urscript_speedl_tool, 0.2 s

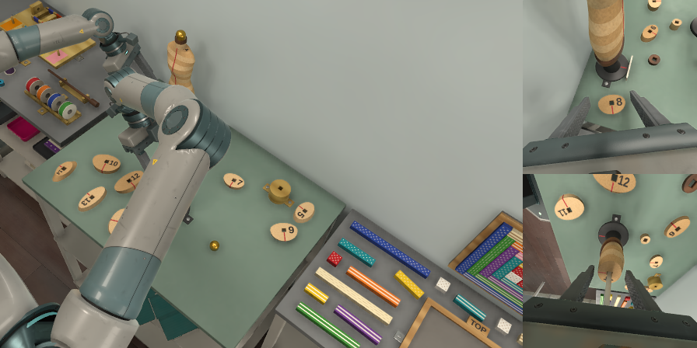R -95 1046 715, 41 86 -31, 60 0 80, 69. L -204 1143 1085, 50 86 -13, -24 0 -97, 90. Base. Camera 1199, 10 81 58, 99 -13 0

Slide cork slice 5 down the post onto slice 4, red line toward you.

speedl(in_tool([0.037, 0.000, -0.046, 0.00, 0.00, 0.00]), a=5) # right
rq_move(118) # right
speedl(in_tool([0.000, 0.000, 0.000, 0.00, 0.00, 0.00]), a=5) # left
rq_move(76) # left
set_base([0.000, 0.000, 0.00])
